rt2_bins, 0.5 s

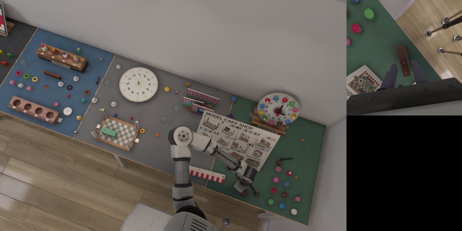R 518 -225 84, -8 -16 -98, -89 45 0, 37. Base. Camera 189 92 1643, 34 9 -94, 35 -94 3

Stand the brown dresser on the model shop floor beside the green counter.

0 126 126 107 128 128 127 170 128 128 128
